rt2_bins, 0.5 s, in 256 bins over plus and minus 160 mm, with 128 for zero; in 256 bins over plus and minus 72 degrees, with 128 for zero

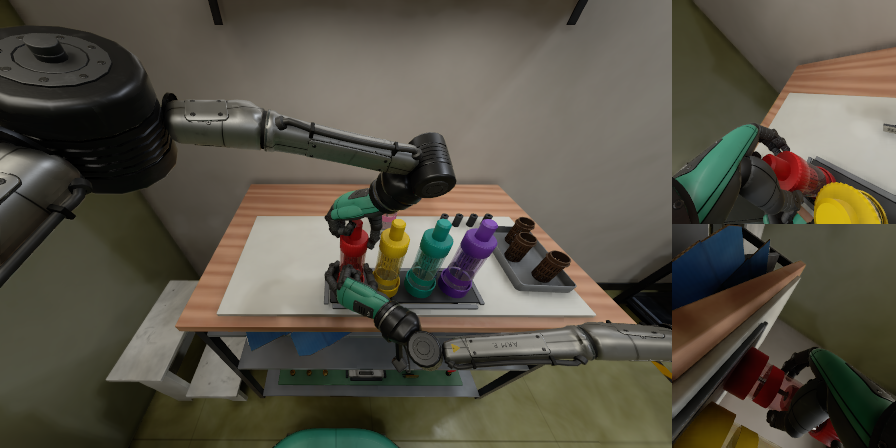R 438 -37 97, 99 0 -12, 0 100 -1, 50, tips 16 15 124, 22 79 125, 6 79 125, -10 43 56, -22 41 51. L 447 -37 195, 0 1 -100, -55 -83 -1, 55, tips 16 -9 125, 24 -77 126, 6 -79 125, -10 -40 66, -21 -39 60. Base. Head 0 38. Camera 117 -1 522, 75 0 -67, 0 -100 0

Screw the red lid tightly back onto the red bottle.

0 128 128 128 128 128 128 162 128 128 128 128 128 128 128 128 128 128 128 128 128 128 128 128 130 127 128 128 35 161 130 97 117 126 145 124 127 144 123 128 128 125 129 127 125 128 128 128 128 128
